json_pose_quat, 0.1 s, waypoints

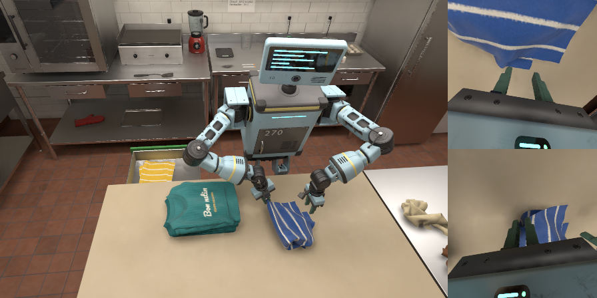R 334 -110 877, 1 34 -94, -29 90 32, 13. L 412 85 896, 0 0 -100, -100 -8 0, 43. Base. Camera 1169 -465 2004, -74 11 -67, 12 99 3
{"right": {"position": [0.334, -0.110, 0.877], "rotation": [0.032, -0.145, 0.974, 0.169], "gripper": 0.013}, "left": {"position": [0.412, 0.085, 0.896], "rotation": [0.001, -0.734, 0.679, 0.000], "gripper": 0.043}, "base": [0.000, 0.000, 0.000]}

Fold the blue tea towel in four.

{"right": {"gripper": 0.007}, "left": {"position": [0.414, 0.096, 0.878], "rotation": [0.001, -0.745, 0.667, 0.000]}, "base": [0.000, 0.001, 0.000]}
